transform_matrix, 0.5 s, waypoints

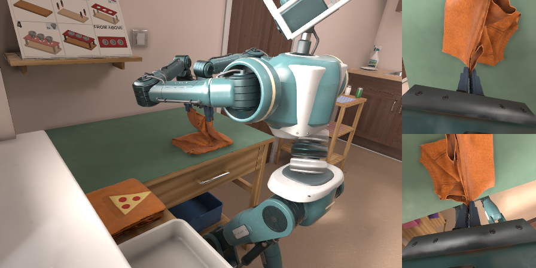R 331 87 154, -1 -24 -97, -1 -97 24, 4. L 480 81 153, 0 -23 -97, 2 97 -23, 5. Base. Camera -417 781 516, 69 -60 -39, -63 -77 7
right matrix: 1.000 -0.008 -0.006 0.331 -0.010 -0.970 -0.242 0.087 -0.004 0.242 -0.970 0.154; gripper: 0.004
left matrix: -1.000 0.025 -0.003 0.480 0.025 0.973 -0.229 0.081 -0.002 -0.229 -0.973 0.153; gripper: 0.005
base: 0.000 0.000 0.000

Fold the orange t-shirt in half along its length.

right matrix: 1.000 -0.009 -0.004 0.332 -0.010 -0.971 -0.240 0.108 -0.002 0.240 -0.971 0.117; gripper: 0.000
left matrix: -1.000 0.030 -0.008 0.482 0.031 0.973 -0.231 0.102 0.001 -0.231 -0.973 0.116; gripper: 0.006
